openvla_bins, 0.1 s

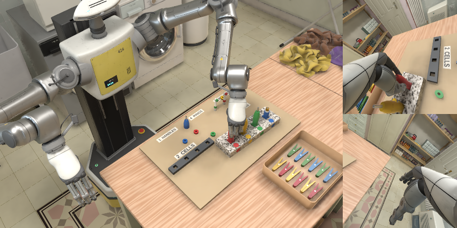R -273 215 952, 6 68 73, 57 58 -58, 104, tips 9 -10 133, 25 112 135, 7 113 135, -11 113 131. L 240 71 1239, 6 68 73, 8 -73 68, 10, tips 15 -32 134, 16 -69 136, 7 -48 75, -11 -44 65. Base. Camera 1076, -6 -68 -73

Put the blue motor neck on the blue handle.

128 128 128 128 128 128 255 128 128 128 128 128 128 128 128 128 128 128 128 128 128 128 129 148 149 0 128 128 128 128 128 128 128 128 128 128 128 127 128 128 128
